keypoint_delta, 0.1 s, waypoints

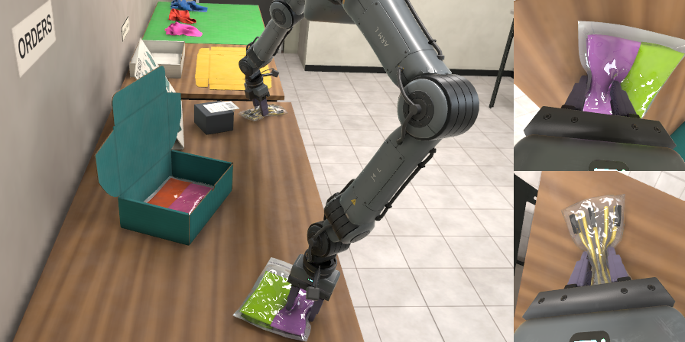R 62 846 1991, 25 95 17, 58 -1 -82, 32. L 142 845 897, -16 98 7, -90 -18 39, 43. Base. Camera 863, 2 49 87, 100 -5 0

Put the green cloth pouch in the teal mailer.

R500500502497500504502501496 L496508502502498499484499507 B500500500
